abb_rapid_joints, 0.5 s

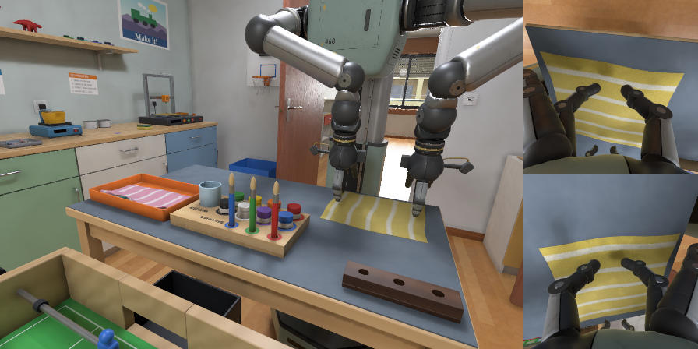R joints 76 -11 -115 83 -67 -2 -5, 338 109 47, -15 -2 -99, -98 -16 15, 30, tips 0 -25 145, 23 102 129, 0 23 147, -23 103 129. L joints 80 60 -123 119 -59 -16 -26, 308 301 47, -15 -2 -99, 97 17 -15, 30, tips 0 24 145, 23 -101 130, 0 -23 147, -23 -99 132. Torso joints 848. Base. Camera 1081 367 318, -77 -56 -29, -60 80 2
T_ROB_R: MoveAbsJ [76.4,-10.7,-114.8,82.9,-66.9,-2.0,-4.9], vmax, fine, tool0;
T_ROB_R: g_MoveTo 30.2;
T_ROB_R: Set_thumb [0.0,-25.1,144.8];
T_ROB_R: Set_index [23.0,102.3,129.3];
T_ROB_R: Set_middle [0.0,22.9,146.7];
T_ROB_R: Set_ring [-23.0,102.8,128.9];
T_ROB_L: MoveAbsJ [79.8,60.0,-122.5,119.2,-59.0,-15.8,-25.6], vmax, fine, tool0;
T_ROB_L: g_MoveTo 29.6;
T_ROB_L: Set_thumb [0.0,24.3,145.2];
T_ROB_L: Set_index [23.0,-101.3,130.4];
T_ROB_L: Set_middle [0.0,-23.0,146.5];
T_ROB_L: Set_ring [-23.0,-99.3,132.1];
Set_torso [847.6];
Set_base [0.0,0.0,0.0];

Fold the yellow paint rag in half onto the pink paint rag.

T_ROB_R: MoveAbsJ [74.7,-11.3,-116.1,81.4,-65.6,-2.9,-5.6], vmax, fine, tool0;
T_ROB_R: g_MoveTo 30.5;
T_ROB_R: Set_thumb [0.0,-25.1,144.9];
T_ROB_R: Set_index [23.0,102.9,129.1];
T_ROB_R: Set_middle [0.0,22.8,146.4];
T_ROB_R: Set_ring [-23.0,102.7,129.0];
T_ROB_L: MoveAbsJ [77.0,59.4,-122.3,117.2,-56.9,-17.0,-27.3], vmax, fine, tool0;
T_ROB_L: g_MoveTo 29.4;
T_ROB_L: Set_thumb [0.0,24.2,145.3];
T_ROB_L: Set_index [23.0,-102.2,129.8];
T_ROB_L: Set_middle [0.0,-23.3,146.6];
T_ROB_L: Set_ring [-23.0,-102.8,128.9];
Set_torso [846.7];
Set_base [0.0,0.1,0.0];
